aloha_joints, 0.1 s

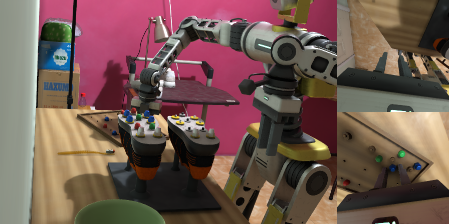R joints 83 82 -124 108 -107 52 -24, 306 -412 804, 0 -1 -100, -83 55 0, 30. L joints 46 83 -34 123 -87 103 30, 330 359 1047, 0 0 -100, -14 -99 0, 30. Torso joints 458. Base. Camera 892 1043 1350, -41 -87 -28, -91 39 12
[0.809, 1.446, -0.600, 2.147, -1.525, 1.793, 0.521, 0.28, 1.457, 1.431, -2.169, 1.892, -1.861, 0.912, -0.417, 0.27, 0.458, 0.000, 0.000, 0.000]

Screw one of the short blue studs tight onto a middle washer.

[0.809, 1.446, -0.600, 2.147, -1.525, 1.793, 0.521, 0.28, 1.452, 1.427, -2.171, 1.888, -1.863, 0.904, -0.414, 0.27, 0.458, 0.000, 0.000, 0.000]
